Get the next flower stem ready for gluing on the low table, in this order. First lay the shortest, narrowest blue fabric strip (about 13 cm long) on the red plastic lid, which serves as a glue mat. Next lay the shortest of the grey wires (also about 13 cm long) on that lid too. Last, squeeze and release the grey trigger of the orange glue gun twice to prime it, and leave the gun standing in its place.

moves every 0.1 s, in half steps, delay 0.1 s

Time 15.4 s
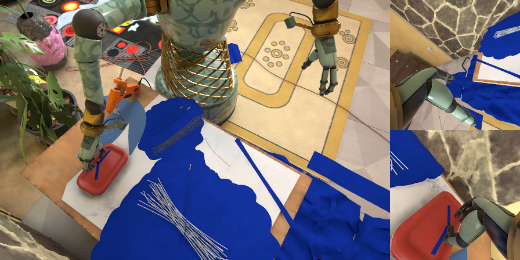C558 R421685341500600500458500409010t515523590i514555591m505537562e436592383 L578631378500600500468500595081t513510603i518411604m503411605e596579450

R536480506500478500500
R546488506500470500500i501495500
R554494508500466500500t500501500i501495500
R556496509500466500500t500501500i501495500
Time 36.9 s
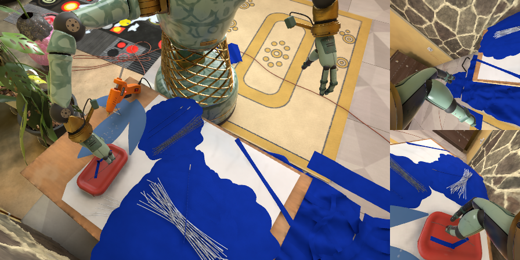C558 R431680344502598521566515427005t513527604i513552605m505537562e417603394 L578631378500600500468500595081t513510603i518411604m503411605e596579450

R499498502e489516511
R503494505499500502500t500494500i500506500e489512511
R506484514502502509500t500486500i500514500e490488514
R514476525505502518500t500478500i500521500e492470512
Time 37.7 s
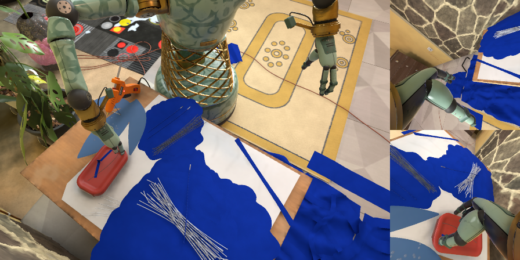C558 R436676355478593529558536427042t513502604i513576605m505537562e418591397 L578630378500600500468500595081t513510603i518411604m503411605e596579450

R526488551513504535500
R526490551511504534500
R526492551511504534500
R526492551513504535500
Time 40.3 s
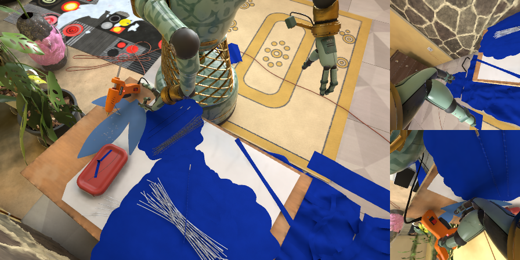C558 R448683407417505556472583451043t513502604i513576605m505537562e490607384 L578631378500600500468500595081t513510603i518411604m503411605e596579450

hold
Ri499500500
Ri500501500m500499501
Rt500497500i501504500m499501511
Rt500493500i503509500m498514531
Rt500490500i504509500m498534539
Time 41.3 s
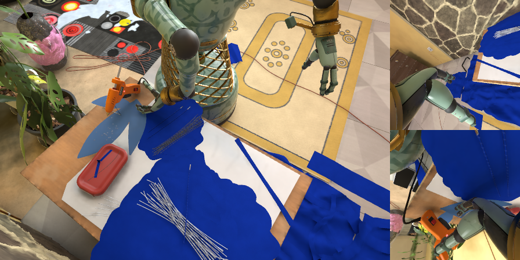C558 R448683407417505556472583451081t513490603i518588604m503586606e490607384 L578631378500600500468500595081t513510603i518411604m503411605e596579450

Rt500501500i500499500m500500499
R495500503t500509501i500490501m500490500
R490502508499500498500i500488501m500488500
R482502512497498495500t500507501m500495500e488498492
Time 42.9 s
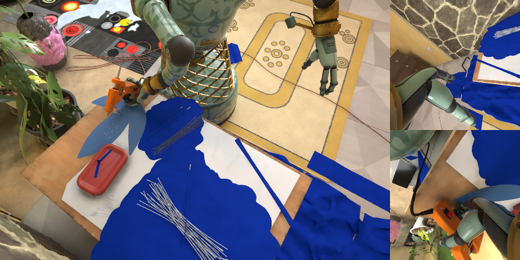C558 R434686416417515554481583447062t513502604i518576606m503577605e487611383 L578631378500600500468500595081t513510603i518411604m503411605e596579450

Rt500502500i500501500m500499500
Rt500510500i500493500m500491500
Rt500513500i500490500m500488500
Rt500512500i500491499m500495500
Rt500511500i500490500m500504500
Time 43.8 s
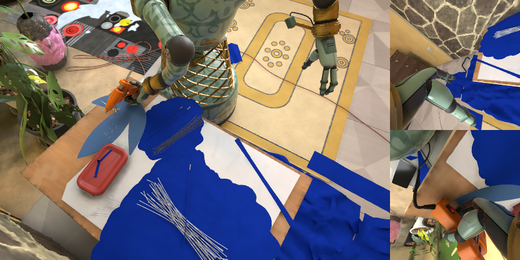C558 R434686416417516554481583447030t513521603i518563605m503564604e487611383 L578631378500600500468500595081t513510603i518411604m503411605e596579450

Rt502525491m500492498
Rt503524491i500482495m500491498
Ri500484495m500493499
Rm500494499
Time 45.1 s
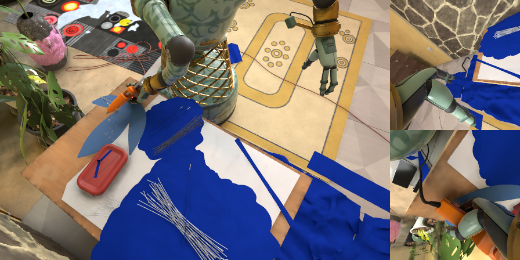C558 R434686417417515554481583447018t512525604i518556605m503556605e487611383 L578631378500600500468500595081t513510603i518411604m503411605e596579450

hold
Rt501499501
Ri500499499
R500502500t501499500 L499498502
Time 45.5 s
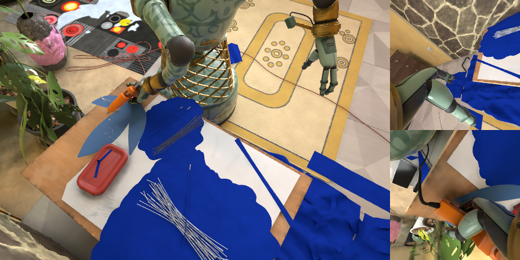C558 R434686417417515554481583447021t513523604i518558606m503556605e487611383 L578631378500600500468500595081t513510603i518411604m503411605e596579450

Rm500501501e498500499 L499490502e501494498
R498502501i500499500e498500499 L498480501e499482498
R498502501e498500501 L498474501e499474496
Re496498501 L500470500e501468496
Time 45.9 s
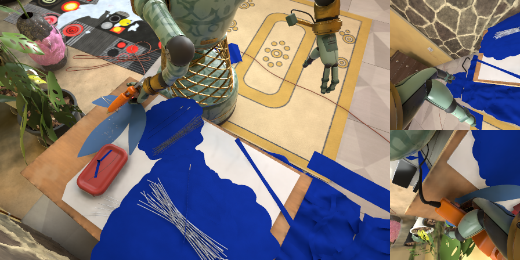C558 R434686416417515554481583447023t513522604i518558605m503557605e487611383 L578628379500600500468500595081t513510603i518411604m503411605e596576451

Re493496502 L500466500e499466496
R500500500499498498500e493496502 L498468501e499468498
Re495494503 L498472501e499472498
Re495496503 L499478502e501478498
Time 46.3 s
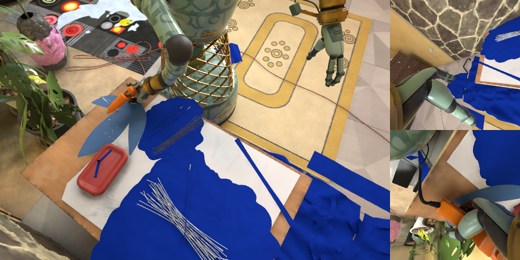C558 R434686416417516554482583447023t513522604i518558605m503557605e486610384 L578620378500600500468500595081t513510603i518411604m503411605e596568450

L499488502
hold
hold
hold
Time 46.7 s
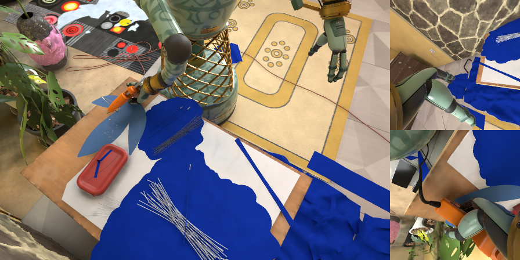C558 R434686416417516553482583447023t513522604i518558605m503557605e485610384 L578618379500600500468500595081t513510603i518411604m503411605e596567451

hold
R498498501497498497500
R497498503494498492500
R495498503491496489500
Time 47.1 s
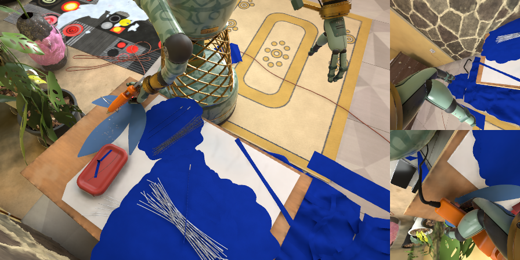C558 R434686417417519552485582445023t513522604i518558605m503557605e486609384 L578618379500600500468500595081t513510603i518411604m503411605e596567451

R495500503489494489500e497496497
R495500505489494487500
R495502505488494484500
R493502504486494482500
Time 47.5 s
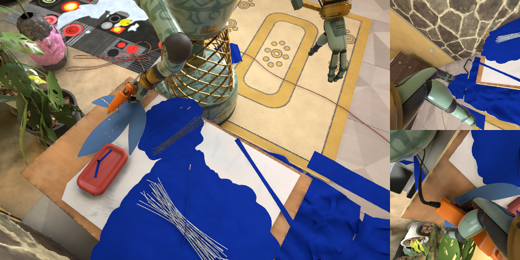C558 R433687417417532546496578438023t513522604i518558605m503557605e484609383 L578618379500600500468500595081t513510603i518411604m503411605e596567451

R493502504486494482500
R493502504486492482500
R495502503487492480500
R495504503487492480500
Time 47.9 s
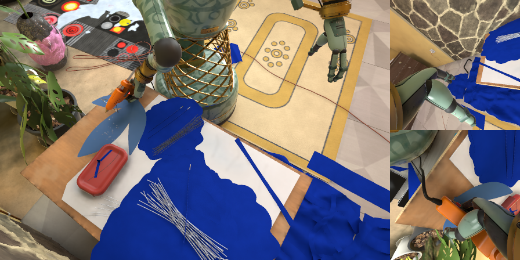C558 R431688417421548538510571430023t513522604i518558605m503557605e477611381 L578618379500600500468500595081t513510603i518411604m503411605e596567451

R493504502488492482500
R493502502490494485500
R495502503491496487500
R498502501493496488500
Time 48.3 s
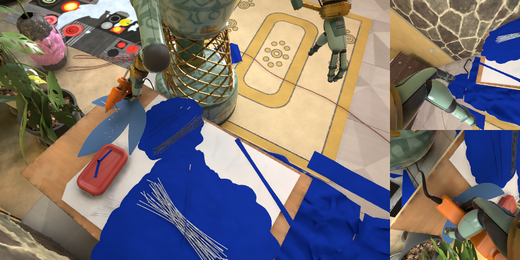C558 R430689418426560530522563426023t513522604i518559605m503557605e471615380 L578618379500600500468500595081t513510603i518411604m503411605e596567451

R498502501494496490500
hold
hold
hold
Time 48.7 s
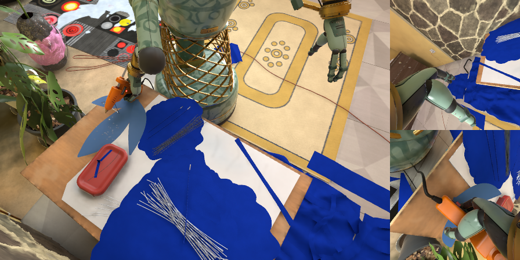C558 R430689418428564527526561425023t513522604i518559605m503557605e469616380 L578618379500600500468500595081t513510603i518411604m503411605e596567451

Ri500499500
Ri500499500
Rt500498500i500502500m500502500
Rt500497500i500503500m500503500
Rt500495500i500504500m500505500
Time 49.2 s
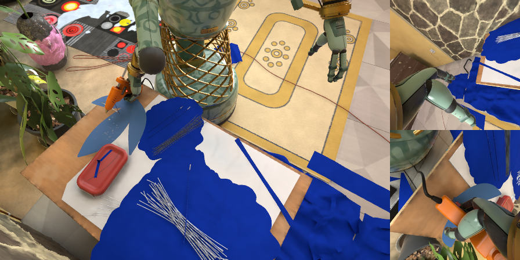C558 R430689418428564527526561425026t513521604i518561606m503558606e469616380 L578618379500600500468500595081t513510603i518411604m503411605e596567451

Rt500495500i500503500m500505500
Rt500495501
R499502502
Rt500496500i499502500m500503500
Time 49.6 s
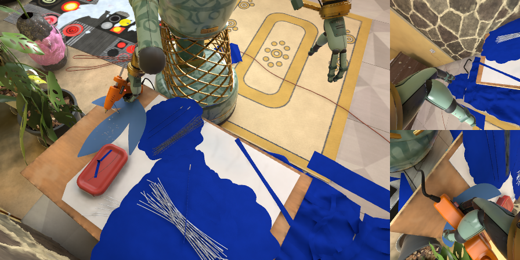C558 R430689418428564527526561425036t513515605i518564606m503564606e469617380 L578618379500600500468500595081t513510603i518411604m503411605e596567450

R500500500501502502500
R502498501503504505500t500497500i500503500m500504500
R502498501506504508500
R502498501509506511500t500497500i500503500m500503500
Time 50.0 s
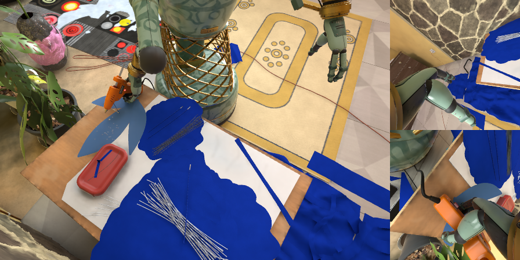C558 R430689418427561529523563425043t513512605i518567606m503567606e470615380 L578618379500600500468500595081t513510603i518411604m503411605e596567450

R504496501511510513500
R506496500510512515500t500497500i500503500m500503500
R507496498512512516500t500497500
R509496496514512516500t500497500i500503500m500503500
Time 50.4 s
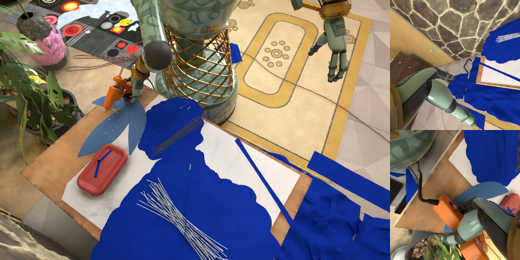C558 R431688418423550540510571430049t513509605i518570606m503570606e476610380 L578618379500600500468500595081t513510603i518411604m503411605e596567450

R510496494514512518500
R510496494512512518500t500497500i500503500m500503500
R510498492512512516500
R510500492511510513500e524494511
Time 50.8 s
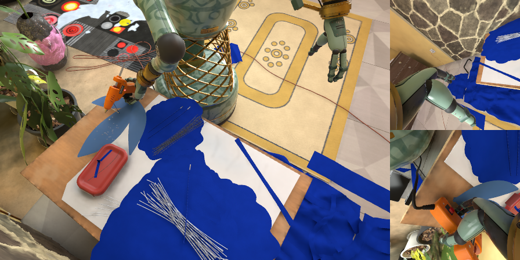C558 R433686417422535551493578437055t513506605i518573606m503573606e485607383 L578618379500600500468500595081t513510603i518411604m503411605e596567450

R510500494511510513500e504496501
R507502496509508513500
R505502495506506508500
R501500498505504505500
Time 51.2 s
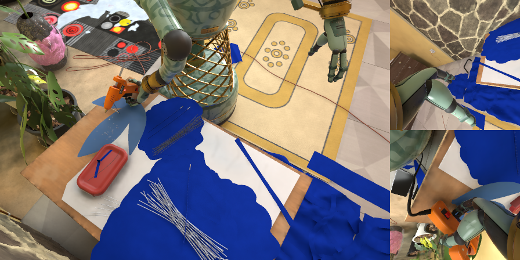C558 R436686416423523559482581444056t513505605i518574606m503574606e485607383 L578618379500600500468500595081t513510603i518411604m503411605e596567451

hold
R499500502
hold
hold
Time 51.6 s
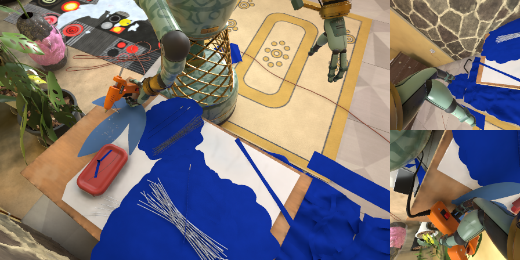C558 R436686416423521560479581446056t513505605i518574606m503574606e484607382 L578618379500600500468500595081t513510603i518411604m503411605e596567451

R499502502t500503500m500499500
R499502504t500512500i500494500m500496500
Rt500507500m500493500
Rt500511500i500490500m500488500
Rt500503500i500489500m500501500
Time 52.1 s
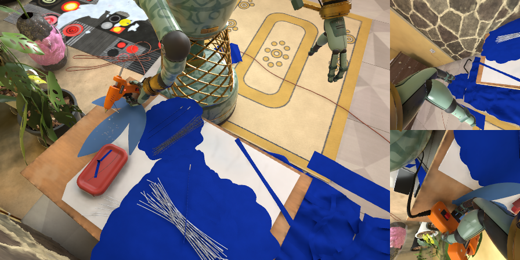C558 R436686416423521560480581446043t513513605i518568606m503569606e484607383 L578618379500600500468500595081t513510603i518411604m503411605e596567451

Rt500507499i500497499m500498499
Rt501521495i499490498m501494498
Rt503532489i499481495m501488497
Rt503532489i499480495m500487497
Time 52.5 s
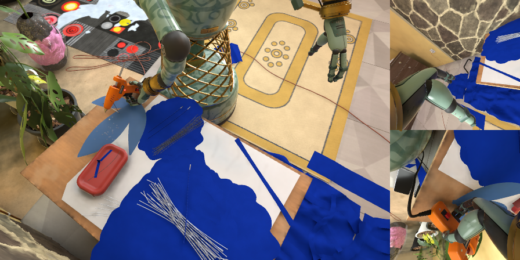C558 R436686416423521560479581446034t512518604i518562605m504567605e484607383 L578618379500600500468500595081t513510603i518411604m503411605e596567451

Rt504533488i499481495m500485497
Rt505532488m500486497
Rt505533487
hold
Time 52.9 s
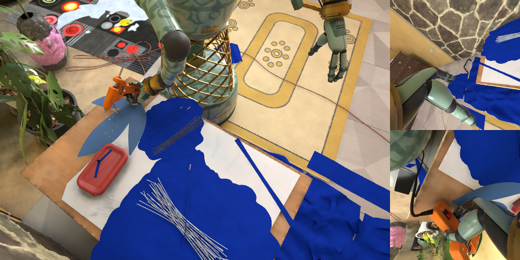C558 R436686416423521560479581446030t511519604i517559605m504564605e484607383 L578618379500600500468500595081t513510603i518411604m503411605e596567450

Rt505531488i500485496m500489497
Rt504523493i500489497m500492498
Rt501508498i500496499m500497499
Rt500499500i500501500m500501500
Rt500498500i500502500m500502500
Rt500498500i500503500m500503500
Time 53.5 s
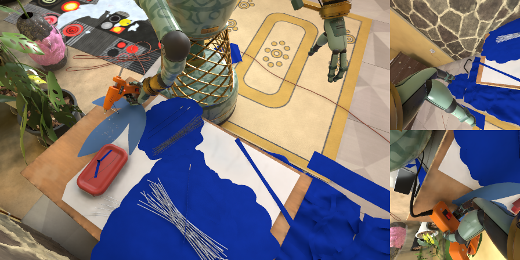C558 R436686416423521560479581446037t511515604i517562605m504567605e484607383 L578618379500600500468500595081t513510603i518411604m503411605e596567450

Rt500498500i500502500m500503500
Rt501488500i500511500m500511500
Rt501484500i500515500m500515500
Rt501489500i501514500m500511500
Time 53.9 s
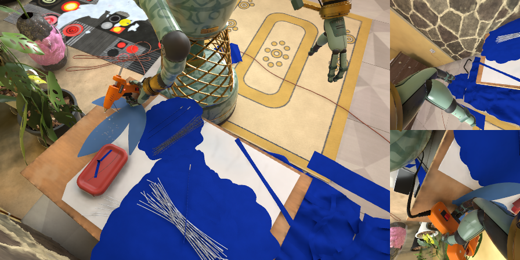C558 R436686416423521560479581446059t512505605i517574605m504578606e484607383 L578618379500600500468500595081t513510603i518411604m503411605e596567451

Rt501496500i501504500m500501500
Rt500501500i501498500m500495500
R502500499
R505498495t500501500i500498500
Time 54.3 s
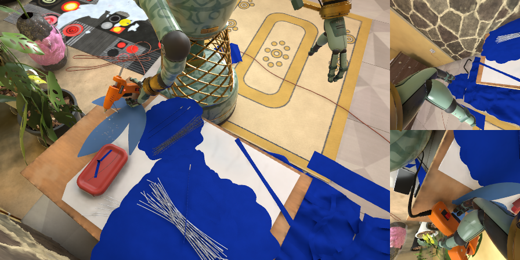C558 R436686416423521560479581445064t512501604i518577605m504578605e484607383 L578618379500600500468500595081t513510603i518411604m503411605e596567451

R513496489
R519494484
R526490480
R532486475
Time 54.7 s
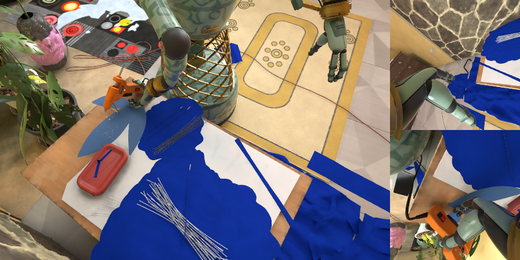C558 R441684412423521560479581445063t512501604i518577605m504577605e484603382 L578618379500600500468500595081t513510603i518411604m503411605e596567451

R535478472
R535468470
R532456473
R529448479
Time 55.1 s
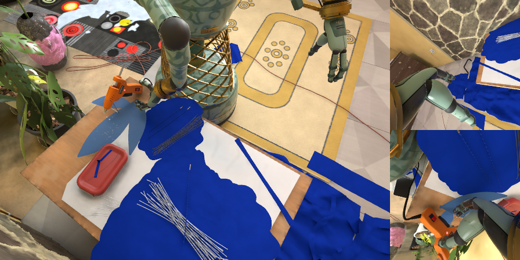C558 R449677406423521560480581445063t512501604i518577605m504577605e484594381 L578618379500600500468500595081t513510603i518411604m503411605e596567451

R521450483
R516454488
R510466492
R505480495
